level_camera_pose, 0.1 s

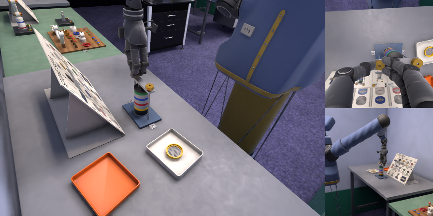R -73 348 618, 1 100 0, 48 0 -88, 15, tips 0 -20 176, 15 16 178, -15 19 178. Base. Camera 1347, 5 65 76, 100 -8 0
R482587405501600500548500412015t500500500i500500500m500500500 B500500500

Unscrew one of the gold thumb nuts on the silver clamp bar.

R482587404501600500579499439000t500517493i500488495m500488495
